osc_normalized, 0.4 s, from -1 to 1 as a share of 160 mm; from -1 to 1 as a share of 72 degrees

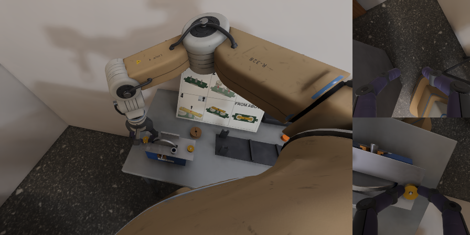R 376 -49 935, -1 0 -100, 44 90 0, 19, tips 0 -18 144, 0 17 145. L 350 432 1020, 32 14 -94, 41 -91 0, 36, tips 0 27 146, 0 -26 146. Base. Head -29 53. Camera 80 -32 1440, 53 -29 -80, -48 -88 0

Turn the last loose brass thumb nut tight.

[0.001, 0.000, -0.001, 0.001, -0.002, -0.245, 0.94, 0.000, 0.000, 0.000, 0.000, 0.000, 0.000, 0.002, 0.001, -0.001, 0.000, 0.000, 0.000, 0.42, 0.000, 0.000, 0.000, 0.000, 0.000, 0.000, 0.000, 0.000, 0.000, 0.000, 0.000]
